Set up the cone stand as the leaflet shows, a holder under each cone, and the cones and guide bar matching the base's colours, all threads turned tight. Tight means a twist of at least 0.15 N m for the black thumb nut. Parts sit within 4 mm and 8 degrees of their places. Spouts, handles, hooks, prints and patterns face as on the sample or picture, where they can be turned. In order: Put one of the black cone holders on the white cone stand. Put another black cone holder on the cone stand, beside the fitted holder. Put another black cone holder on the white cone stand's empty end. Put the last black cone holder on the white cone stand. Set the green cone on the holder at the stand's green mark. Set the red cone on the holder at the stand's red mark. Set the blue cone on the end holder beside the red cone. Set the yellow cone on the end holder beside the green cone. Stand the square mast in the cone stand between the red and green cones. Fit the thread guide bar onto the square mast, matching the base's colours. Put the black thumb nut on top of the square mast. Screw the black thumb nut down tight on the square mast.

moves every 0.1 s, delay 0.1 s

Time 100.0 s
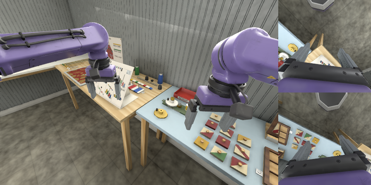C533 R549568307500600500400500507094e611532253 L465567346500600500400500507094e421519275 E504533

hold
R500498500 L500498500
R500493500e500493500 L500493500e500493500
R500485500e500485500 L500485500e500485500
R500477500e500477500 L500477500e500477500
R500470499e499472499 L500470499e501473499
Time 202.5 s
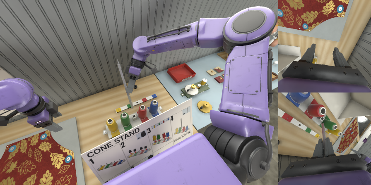C554 R487614336472582450495447415011e568535323 L412617296500600500458500591060e380533224 E475554

R501494493506477507500e501504502
R502494492506477507500
R502494492505477507500
R502494492505478507500
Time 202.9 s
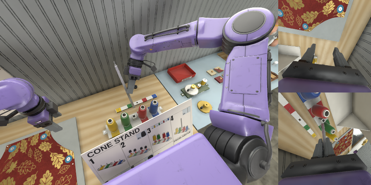C554 R488612333479584450522454414011e568536324 L412617296500600500458500591060e381533224 E475554

R502494493504477507500
R502494493504477507500
R502494493503477507500
R502494492503477507500
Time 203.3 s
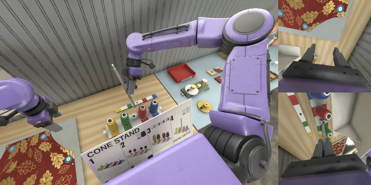C554 R489611331486585450548461421011e568536324 L412617296500600500458500591060e380533224 E475554

R502494492502477507500
R502494492502477507500
R502494493502477506500
R502494493502477506500
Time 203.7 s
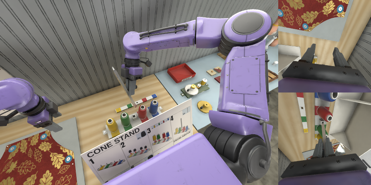C554 R489609328493586449570468436011e567537325 L412617296500600500458500591060e380533224 E475554

R502494493501477506500
R501494493500477507500
R502494492499477507500e498506504
R502494492498477507500
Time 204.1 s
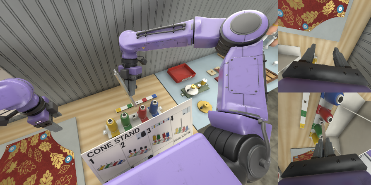C554 R490607326500586450585474455011e566537325 L412617296500600500458500591060e380533224 E475554

R502495492498477507500
R502495493497477507500
R501496493497477507500
R502497493497477507500
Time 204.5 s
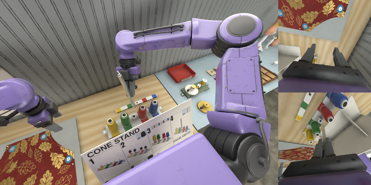C554 R490605323507585448597482484011e564539327 L412617296500600500458500591060e380533224 E475554

R501498492497477507500
R502500492498477507500
R502503492498477507500
R502506493498477507500
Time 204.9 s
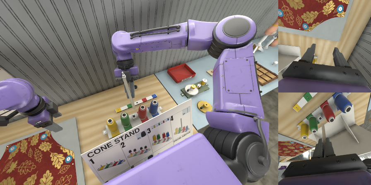C554 R491605321514585449599490511011e562541328 L412617296500600500458500591060e380533224 E475554

R502512494497478506500
R502519494497479506500e494517507
R501525496498485504500e495520508
R501527497499491503500
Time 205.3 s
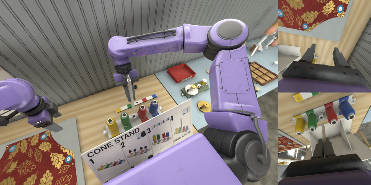C554 R491608319520585451594497534011e560544329 L412617296500600500458500591060e380533224 E475554

R500524499
R500520499
R500512499
R500506500
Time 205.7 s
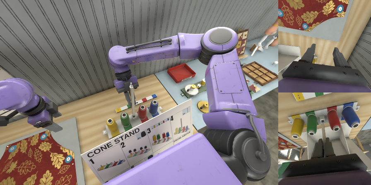C554 R491617318522585452591500541011e559550331 L412617296500600500458500591060e380533224 E475554

hold
hold
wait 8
R501502500
R501505500
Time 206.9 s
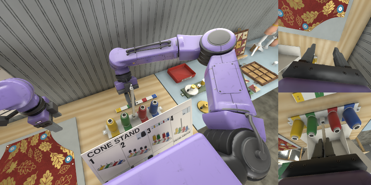C554 R491618318522585452591500541011e559550331 L412617296500600500458500591060e380533224 E475554

R501509500
R500510500
R500509500
R500507500
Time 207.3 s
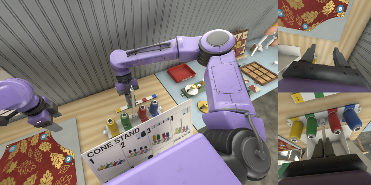C554 R492621318522585452591500541011e559552332 L412617296500600500458500591060e380533224 E475554

R500505500
hold
hold
hold
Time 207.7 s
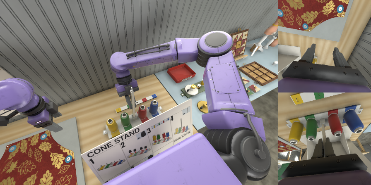C554 R492623318522585452591500541011e559552332 L412617296500600500458500591060e380533224 E475554

R500503500
R500508500
R500513500
R500516500
R500516500
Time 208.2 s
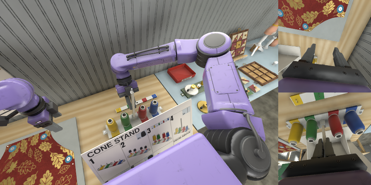C554 R492626318522585452591500541011e558554332 L412617296500600500458500591060e380533224 E475554

R500514500
hold
hold
hold
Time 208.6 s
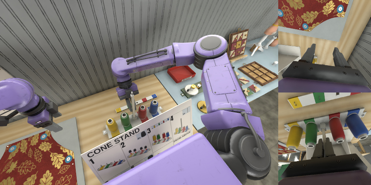C554 R492630318522585452591500541011e558556333 L412617296500600500458500591060e380533224 E475554

R500500500
hold
R500500500500500500515
hold
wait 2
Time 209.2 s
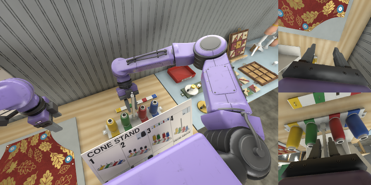C554 R492630318522585452591500541026e558556333 L412617296500600500458500591060e380533224 E475554

hold
R499495502
R498489505
R495480512502504500500
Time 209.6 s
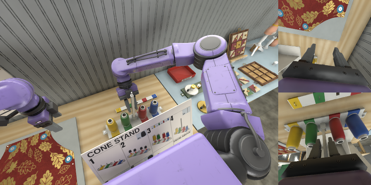C554 R491629319522585452591500541026e558555333 L412617296500600500458500591060e380533224 E475554

R494475518504509500500
R495477520506515500500
R497484519507519500500e514493497
R499492516508522500500e517495497
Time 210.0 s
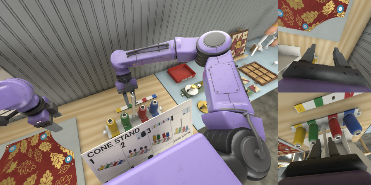C554 R490622324517587453595498531026e560551332 L412617296500600500458500591060e381533224 E475554

R499498515508522501500
R500502513508522501500
R501504512508522501524
R501505511508522500500
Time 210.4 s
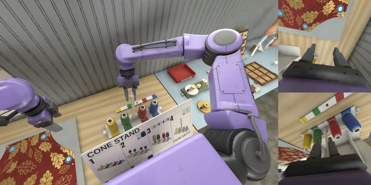C554 R489622329505591459600497505026e566550330 L412617296500600500458500591060e380533224 E475554

R502506511508523500500
R502508511508522500500
R503508510509522500500
R503509510508522500500
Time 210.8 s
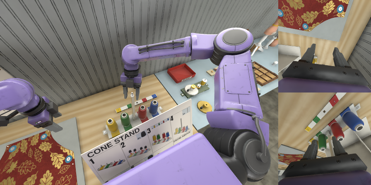C554 R490624333495595468598498478050e571548329 L412617296500600500458500591060e380533224 E475554

R504509510508523499500
R504510509508523498500e509498496
R505510510508522497500
R505510509507522496500
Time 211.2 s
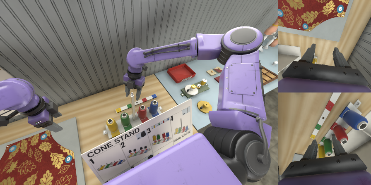C554 R491627336489597479588500453050e575547327 L412617296500600500458500591060e380533224 E475554

R505510509506522495500
R505510509506522494500
R506511509505522494500
R506512509505522494500
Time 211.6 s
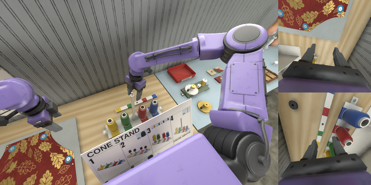C554 R493630340491599489573499432050e573544326 L412617296500600500458500591060e380533224 E475554

R507514508505522494500
R506517508505522494500e487494501
R506520508505521494500e485497503
R505524506504516495500e485503505
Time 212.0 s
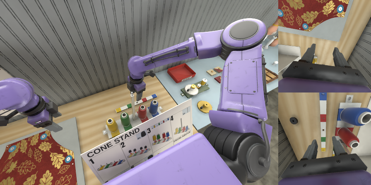C554 R495635342496600497553499415050e569542327 L412617296500600500458500591060e380533224 E475554

R503525504503511497500
R502524502
R501519501
R501512500
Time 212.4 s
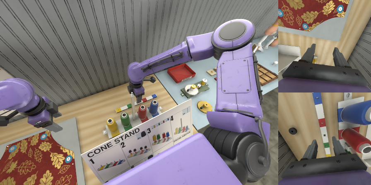C554 R496643344500600500542500409050e566543328 L412617296500600500458500591060e380533224 E475554

hold
hold
hold
R499505500
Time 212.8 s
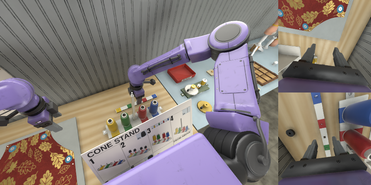C554 R496646344500600500541500409050e565544329 L412617296500600500458500591060e380533224 E475554

R499512500
R499520500
R500524500
R500523500
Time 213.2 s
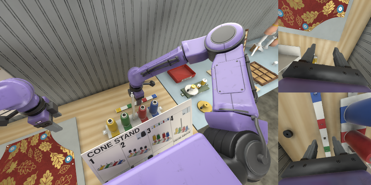C554 R496651344500600500541500409050e563547330 L412617296500600500458500591060e380533224 E475554

R500518500500500500500
R500511499
hold
hold
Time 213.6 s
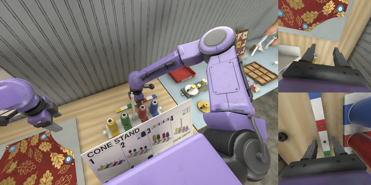C554 R496656344500600500541500409050e561549331 L412617296500600500458500591060e380533224 E475554

hold
R501500500500500500460
R500500500500500500460
R500500500500500500471
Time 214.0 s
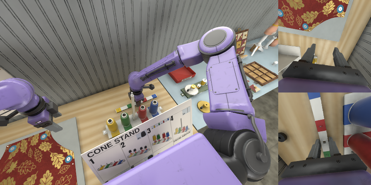C554 R496656344500600500541500409023e561549331 L412617296500600500458500591060e380533224 E475554

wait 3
R500494500e504499499
R500486500e507496498
R500471500e511487494
R500457499e514480491
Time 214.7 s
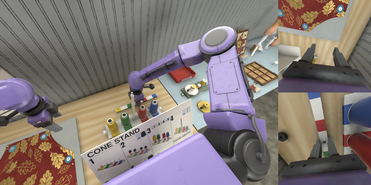C554 R496654344500600500542500409023e563547330 L412617296500600500458500591060e380533224 E475554

R500443498e517474487
R500435496e518471484
R499431494e517471482
R499430492
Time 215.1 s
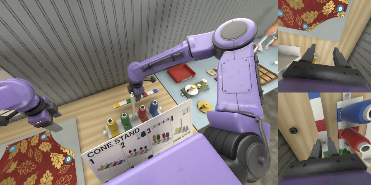C554 R496638343499600500541501409023e567541327 L412617296500600500458500591060e380533224 E475554

R498430489
R498430487
R497431483e509474478
R497432479e508475478
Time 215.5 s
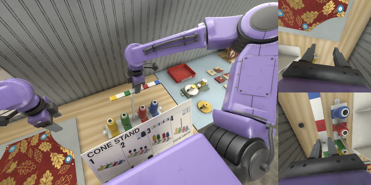C554 R496611339499600500541501409023e573528317 L412617296500600500458500591060e380533224 E475554

R497435473e507476477
R496437469e504475475
R495443463e502476474
R494450459e500478475
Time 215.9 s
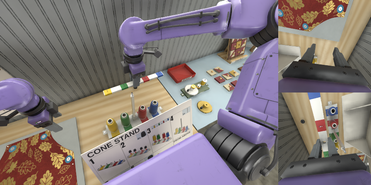C554 R494590330499600500541501409023e575520309 L412617296500600500458500591060e380533224 E475554

R495466461e500483480
R496482467e500492491
R498502478e500503504
R499515488e500508510
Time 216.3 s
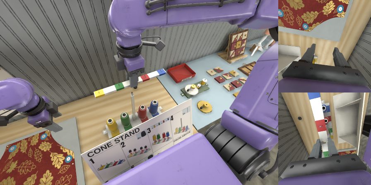C554 R493579318500600501542501409023e576516305 L412617296500600500458500591060e380533225 E475554

R499522496
R499519499
R500512499
R500505499
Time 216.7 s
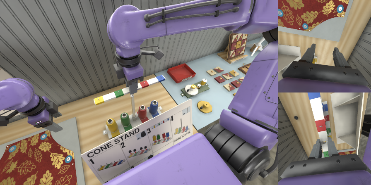C554 R492585316500600500541500409023e575519308 L412617296500600500458500591060e380533224 E475554

hold
hold
hold
R500503500
R500506500
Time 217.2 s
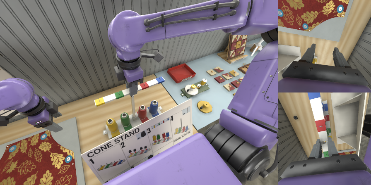C554 R492586316500600500541500409023e575519308 L412617296500600500458500591060e380533224 E475554

R500509499
R500509500
R500509500
R500508500
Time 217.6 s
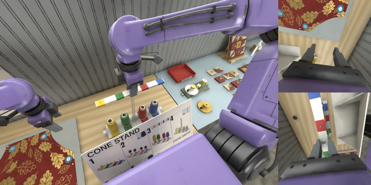C554 R492589316500600500541500409023e575520309 L412617296500600500458500591060e380533224 E475554

hold
hold
hold
hold
